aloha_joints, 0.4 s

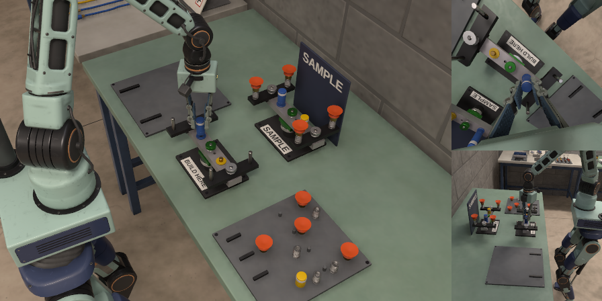R joints -56 26 -43 120 26 44 117, 413 132 990, 0 0 -100, -86 51 0, 22. Torso joints 415. Base. Camera 32 -833 1935, 30 63 -72, 90 -43 0
[-0.972, 0.450, -0.756, 2.099, 0.450, 0.760, 2.038, 0.16, 0.415, 0.000, 0.000, 0.000]

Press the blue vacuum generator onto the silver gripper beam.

[-0.931, 0.502, -0.712, 2.103, 0.502, 0.714, 1.996, 0.09, 0.415, 0.000, 0.000, 0.000]
